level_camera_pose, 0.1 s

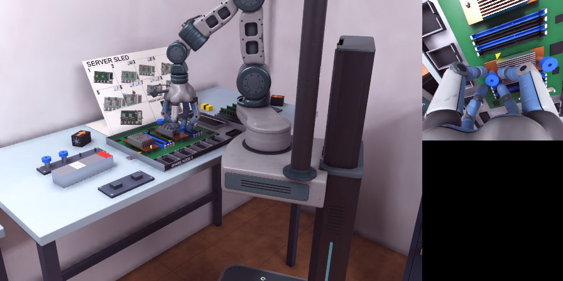R -107 518 1356, 0 100 0, 28 0 96, 36, tips 0 -28 157, 27 0 157, 0 27 158, -28 0 157. Base. Camera 584, 0 39 92, 100 0 0
R473629589500600500528500596036t500500500i500500500m500500500r500500500 B500500500

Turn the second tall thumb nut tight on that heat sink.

R473629589500600500478500598036t500501500i500500501
